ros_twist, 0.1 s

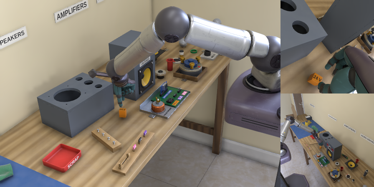R 606 51 883, 0 0 -100, 35 -93 0, 19, tips 15 23 124, 15 71 126, 6 43 74, -10 40 66, -21 39 59. Base. Camera -136 1123 1691, 45 -73 -51, -86 -50 -3

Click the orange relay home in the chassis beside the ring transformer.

twist: {linear: {x: 0.003, y: 0.002, z: -0.116}, angular: {x: -0.01, y: 0.02, z: -0.09}}
gripper: {position: 0.020}
thumb: {thumb_x: 0.000, thumb_y: 0.000, thumb_z: 0.000}
index: {index_x: 0.000, index_y: 0.000, index_z: 0.000}
middle: {middle_x: 0.000, middle_y: 0.000, middle_z: 0.000}
ring: {ring_x: 0.000, ring_y: 0.000, ring_z: 0.000}
little: {little_x: 0.000, little_y: 0.000, little_z: 0.000}
cmd_vel: {linear: {x: 0.000, y: 0.000}, angular: {z: 0.00}}
